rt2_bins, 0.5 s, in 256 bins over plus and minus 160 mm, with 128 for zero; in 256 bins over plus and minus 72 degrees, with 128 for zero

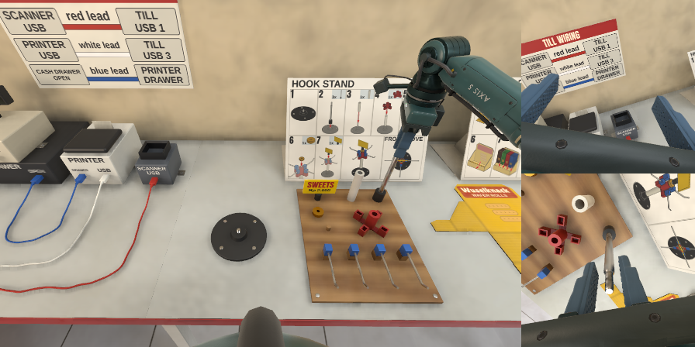R 597 -329 186, 0 1 -100, 94 -34 0, 26. L 387 362 446, 98 -18 -7, -19 -88 -43, 110. Base. Head 0 42. Camera 113 0 541, 74 0 -67, 0 -100 0

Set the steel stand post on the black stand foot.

0 128 129 106 128 128 128 196 128 128 128 128 128 128 0 128 128 128 128 128
